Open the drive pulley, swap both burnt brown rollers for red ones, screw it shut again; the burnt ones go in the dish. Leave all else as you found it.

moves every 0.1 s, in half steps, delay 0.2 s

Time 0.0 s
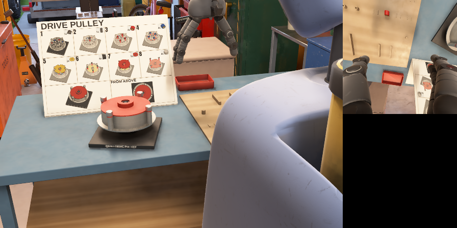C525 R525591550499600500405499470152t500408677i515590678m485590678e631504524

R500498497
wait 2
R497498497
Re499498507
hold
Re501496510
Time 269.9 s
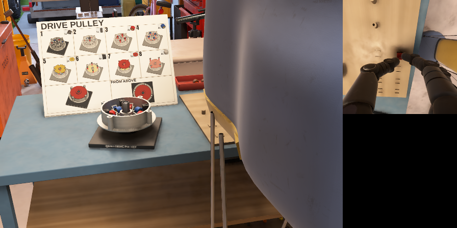C525 R565626506500600500522500402050t500488677i515513678m485609669e644487554

hold
hold
Rt500504498i500495498
hold
Ri500495498
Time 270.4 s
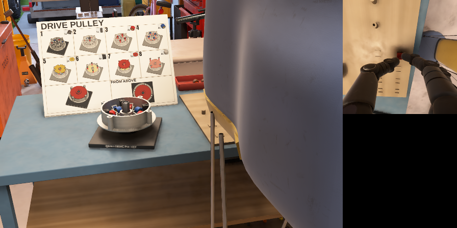C525 R565625506500600500522500402050t500488677i515513678m485609669e644487554

Ri500496498
Ri500496498
Ri500495498
Rt500502500i500495498
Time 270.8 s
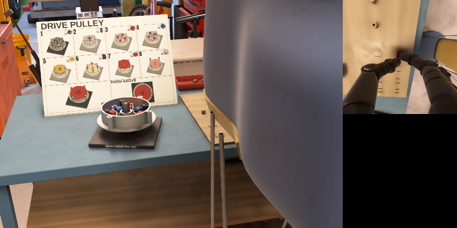C525 R565625506500600500522500402045t500491675i515508676m485609669e644487554

hold
Rt500504499i500495498
Rt500505498
Rt500505497
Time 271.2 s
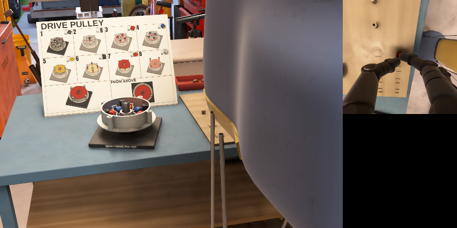C525 R565625506500600500522500402045t500490676i515507676m485609669e644487554

hold
hold
hold
R499496496
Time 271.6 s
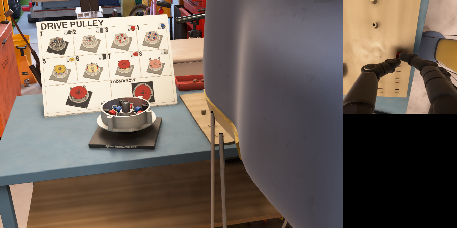C525 R565625506500600500522500402045t500491675i515508676m485609669e644487554

hold
R498494498
hold
R498494498
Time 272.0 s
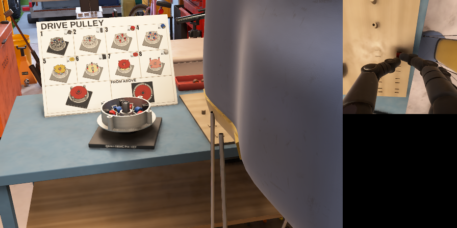C525 R565625506500600500522500402045t500491675i515508677m485609669e644487554

R498492498
R498490498
hold
hold
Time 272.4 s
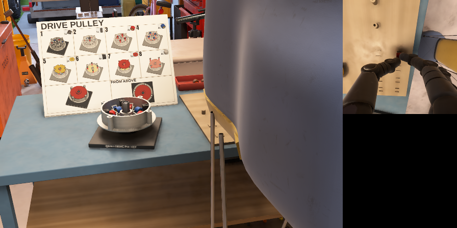C525 R565624506500600500522500402045t500491675i515508677m485609669e644486554

hold
R496484497500502500500
R491470496500506500500
R470454496500516498500
R446444495501528496500
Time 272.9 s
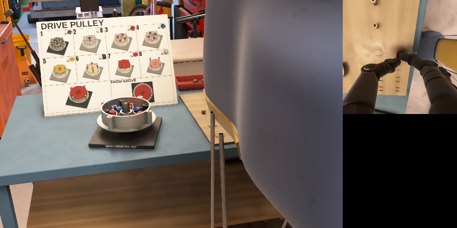C525 R565623506500600500521500402045t500491675i515508677m485609669e644485554

R413442495499546496500e411456506
R389446494499560494500e392458509
R377450493499568494500e383470503
R373456493497570493500e388482498
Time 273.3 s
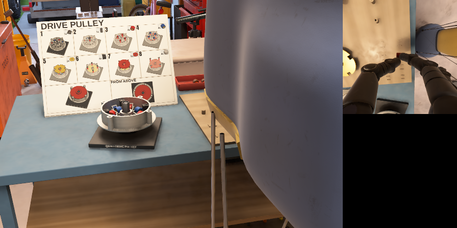C525 R554612505501600500501500400045t500491675i515508677m485609669e632477555

R373462493497570495500e403492497
R371466492497572495500e409502496
R369474492495572497500e414514493
R369482492495572497500e418524492
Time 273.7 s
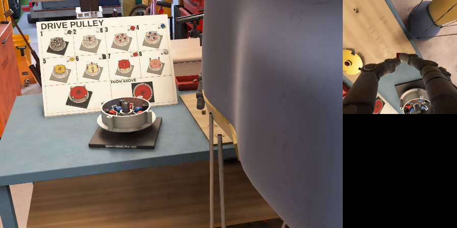C525 R528603504505600496452499412045t500491675i515508677m485609669e607472555

R369488492494574499500e421532488
R369496492494574499500
R371500492496572501500
R375504491496570501500
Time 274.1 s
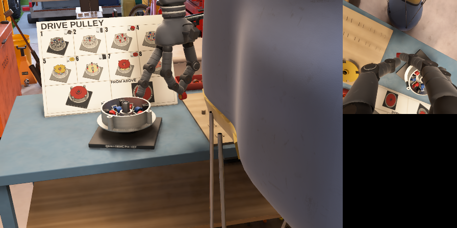C525 R503599503505599489417498444045t500491675i515508677m485609669e588476553

R394508491495562503500e449542488
R416512493497548504500e460538488
R446514495499532504500e479530494
R470516496500518502500e490528500
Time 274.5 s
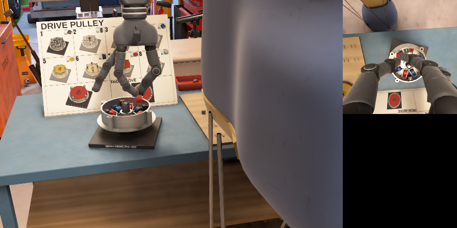C525 R476600502499599484400498493045t500491675i515508677m485609669e573485550

R488508498
R496502499502502502500
hold
hold
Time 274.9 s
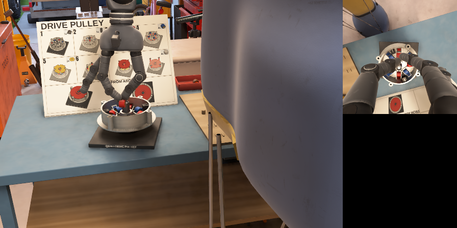C525 R466603501495598483401497515045t500491675i515508677m485609669e568490549

hold
R501508496501500504500
R501518496501500506500
R503530496502500509500
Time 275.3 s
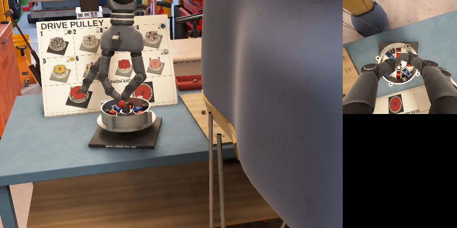C525 R466603501494598483401496515045t500491675i515508677m485609669e569490549

R503534496502500509500
R502532498501502506500
R498522498
R498510498
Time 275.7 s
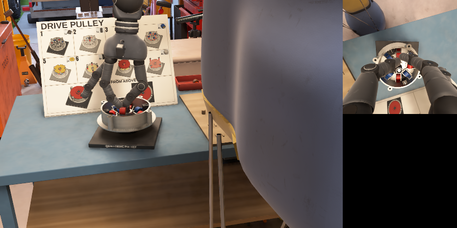C525 R466609501488598484402491515045t500491675i515508677m485609669e573495550

hold
hold
hold
R498500498
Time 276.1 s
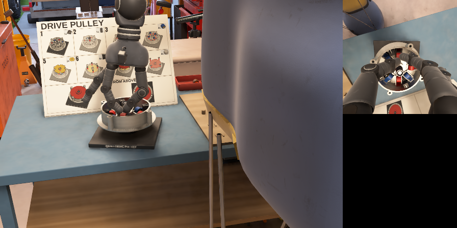C525 R466612501487598484402490516045t500491675i515508677m485609669e574498550

R498502498
R499502496
R501502496
R501502496500498498500
R498502498501498496500
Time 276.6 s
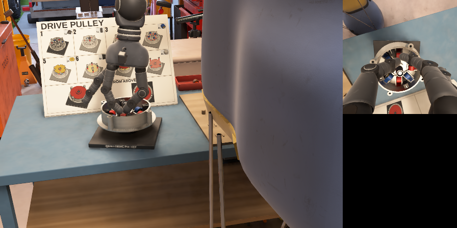C525 R466612501487598484402490516045t500491675i515508677m485609669e574498550

R496500497499500496500
R498500498499500494500
R498502498499500494500
R496502497500500492500
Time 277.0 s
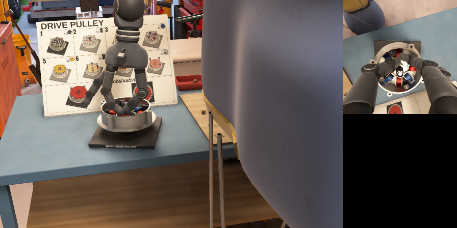C525 R466613501489598484402492515045t500491675i515508677m485609669e572498550

R496504497500500492500
R495506497
R496506499501500496500
R498504500e491498496
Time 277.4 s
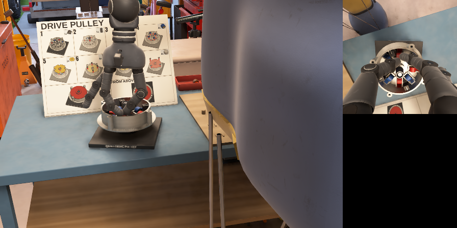C525 R466614501494598483401497515045t500491675i515508677m485609669e568498548

R498504498e492500498
R499506496e498504498
R498498498t500501500i500495498
R498498498i500497499
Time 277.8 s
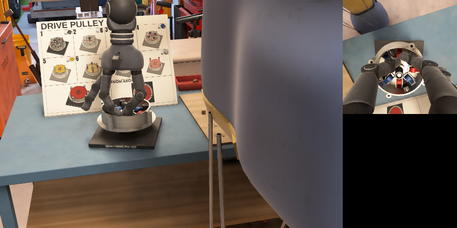C525 R466615501496598483401498515045t500491675i515508677m485609669e566498548

hold
hold
hold
hold
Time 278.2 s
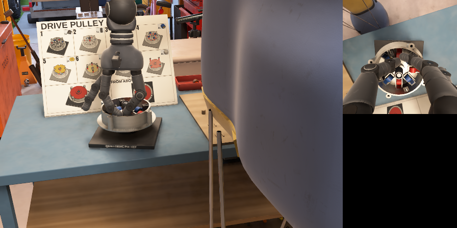C525 R466615502496598483401499515045t500491675i515508676m485609669e566497548

R499500496t500498501i500502501
Rt500496502i500505502
Rt500494502
Rt500493502i500504501
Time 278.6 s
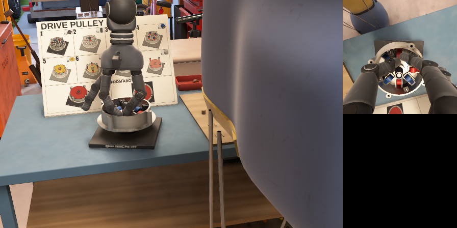C525 R466615501496598483401499515045t500491675i515508677m485609669e566497548

Rt500496501
Rt500499501i500500499
Rt500502500i500499500
Rt500503500
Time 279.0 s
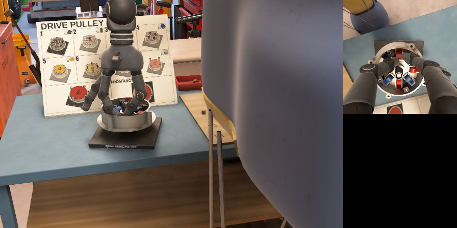C525 R466615501496598483401499515052t500487677i515513678m485609669e566498548

Rt500504499
Rt500504499
Rt500503498
hold
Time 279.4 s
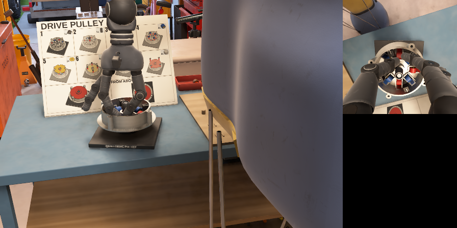C525 R466615501496599483401499515049t500489677i515512678m485609669e566498548

Rt500499500
Rt500496501
R499488496t500495502
R501476496t500494502
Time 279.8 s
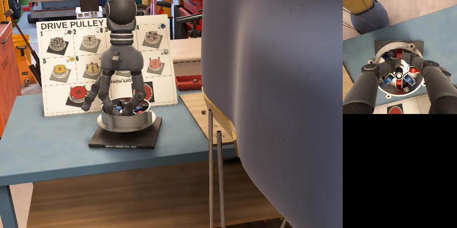C525 R466615501496599483401499515047t500491675i515512678m485609669e566498548

R500460498t500497501
R498448498t500501500
R498450500
R498462498i500501500
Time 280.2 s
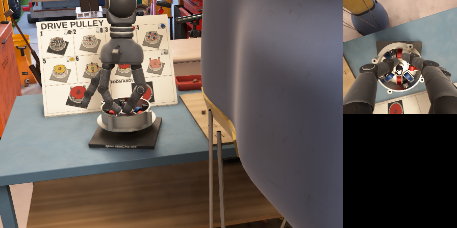C525 R466610501496599483401498515052t500486677i515512678m485609669e567495548

R498478498
R498490498
hold
hold
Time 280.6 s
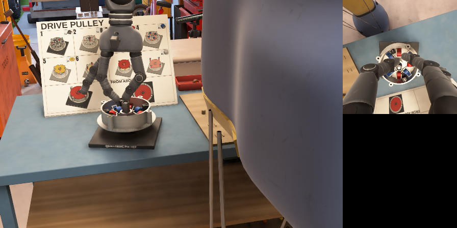C525 R466603501496599483401498515050t500488677i515513678m485609669e568491548

R507492495500498500500t500491500i500511500m500480509
R520486494500494500500t500477493i500523483m500471509e508456502
R544484493502486498500t500479486i500520482m500474507e516434503
R570484488502478498500t500485483i500512486m500483502e535448509
R597490483502470498500t500497489i500498495m500486501e556470515
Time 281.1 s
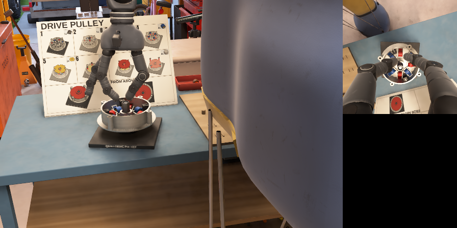C525 R468602501496598483401499513056t500479675i515521674m485592676e568487549

R614492482502464498500t500501495i500494499m500487501e568472518
R622496480503460496500m500488500e566474515
R624494480505460497500i500497500m500489500e569474514
R625496487505458497500t500501500m500489500e573476513
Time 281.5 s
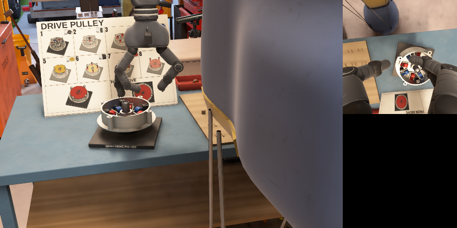C525 R487600498500599486400499492060t500467659i515529660m485570678e579477551

R623500498505454497500t500502500m500488500e575476511
R620506522505448497500t500502500m500488500e580476508
R609510547506444499500t500502500m500488497e590480508
R589516573506444499500t500502500m500488491e589486506
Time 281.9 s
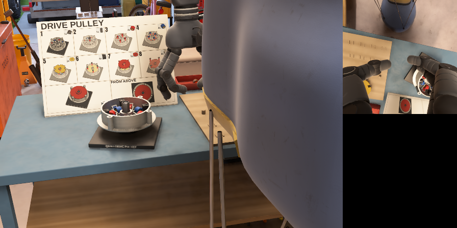C525 R510599496504599490406500466051t500468659i515526660m485558678e594471554

R567522593506446499500t500502500m500487485e581492504
R541526610506450499500t500502500m500488486e573510504
R521526617506454501500m500489491e561522502
R508528620506458501500t500498502m500496499e549520502
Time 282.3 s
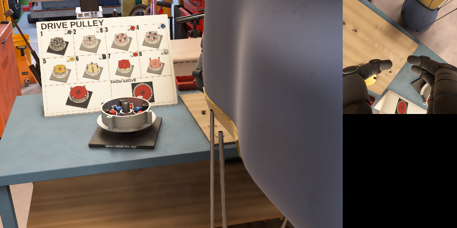C525 R534603511506600497430502428039t500471658i515526660m485539669e613468555

R502528621505462503500t500499500i500498499m500495498e535516501
R500528620505464503500t500501500i500500499m500496499e531508500
R499530616505464503500i500499499m500497498e524510501
R500530600505468503500t500503499i500498500m500498499e516518501
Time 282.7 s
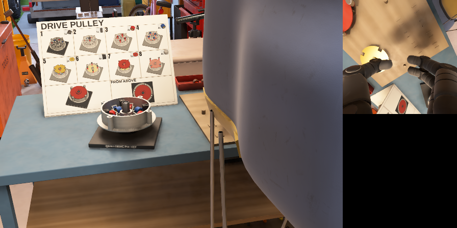C525 R537610537505600502456504410034t500471659i515525660m485530661e624471555

R498528579505474503500i500498500m500498499e512518502
R498528549504484503500t500502499e508518502
R498522522504492503500t500499501i500502501m500499501
R497510505t500499501
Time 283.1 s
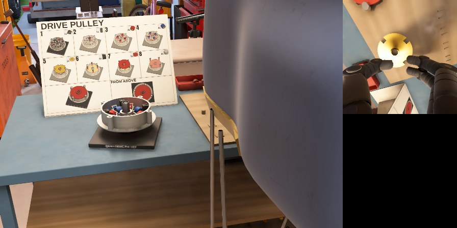C525 R537617559502600504478505403029t500474658i515524659m485526659e627474556

hold
Ri500501500
hold
hold
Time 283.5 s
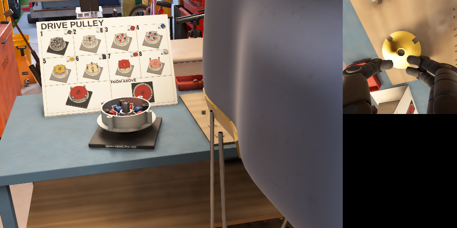C525 R537620562501600506482506402029t500473659i515525660m485526660e627475556

R503506496
R507516493
R514528493500502500500
R516536491
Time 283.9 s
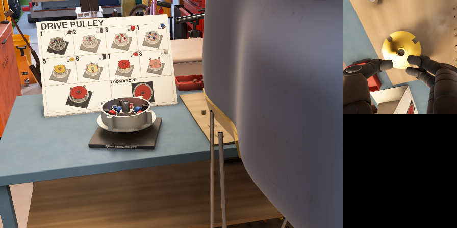C525 R537620562501600506482506402030t500473659i515525660m485526660e627476556

R511534494
R503522496
R498510498
hold
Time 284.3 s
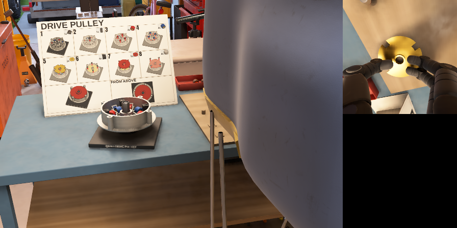C525 R540627561501600506481506402030t500473659i515525660m485526660e629481556

hold
hold
hold
hold
R498500498
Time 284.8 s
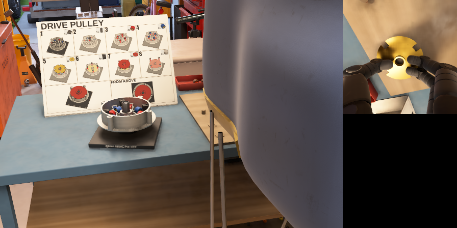C525 R540629561501600506481506402030t500473659i515525660m485526660e629482556

R499502496
R501502496
R500502498
R498502498
R498498498
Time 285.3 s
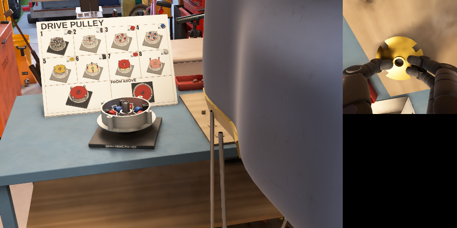C525 R541630561501600506481506402030t500473659i515525660m485526660e629483556

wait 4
Rm500501500
Rt500502500i500498500m500499500
Rt500505500i500495500m500495500
hold
Rt500499499i500495500m500495500
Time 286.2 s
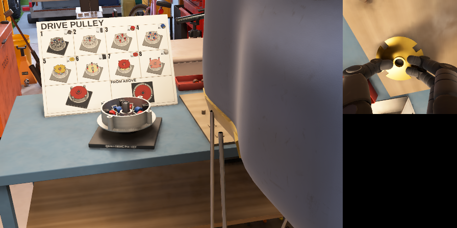C525 R541630561501600506481506402029t500473659i515525660m485525660e629483556

Ri500495500m500495500
Rt500498500i500501500m500495500
Ri500501500m500495500
Rm500495500
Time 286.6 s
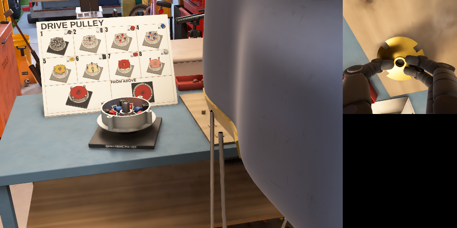C525 R541630561501600506481506402023t500475658i515520660m485519660e629483556

Rm500495500
Rt500505499i500497499m500498499
Rt500509496i500494497m500496497
Rt500513494i500491496m500493495
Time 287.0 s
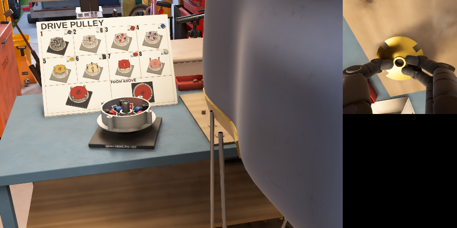C525 R540630561501600506481506402021t500474659i515521660m485514660e628483556

Rt500510495i500492496m500494496
Rt500508497i500493497m500495497
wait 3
R498494498504500499500
R499490496509500498500t500508496i500492496
R499486496508500500500
R498482498t500509496m500495497
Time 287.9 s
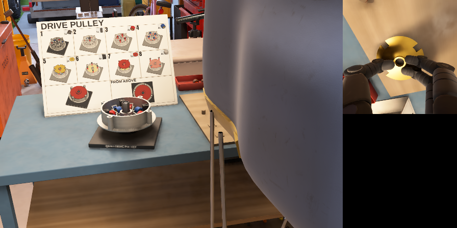C525 R541630561501600507481507402018t500477659i515520660m485514660e628483556

R498482498t500510495i500490495m500494497
R498482498500500498500t500511494m500493496
hold
R496490497
